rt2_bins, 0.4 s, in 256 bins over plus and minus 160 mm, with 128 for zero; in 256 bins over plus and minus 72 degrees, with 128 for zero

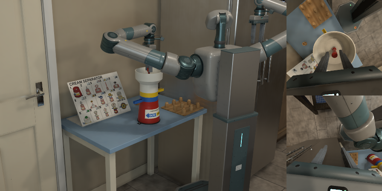R 132 -396 508, 0 0 -100, 0 100 0, 60. L 402 264 342, -1 1 -100, -98 18 1, 44. Base. Camera -1439 1388 883, 82 -48 -32, -51 -86 0

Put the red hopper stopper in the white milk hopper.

0 128 128 128 128 128 128 136 120 159 170 128 128 128 168 128 128 128
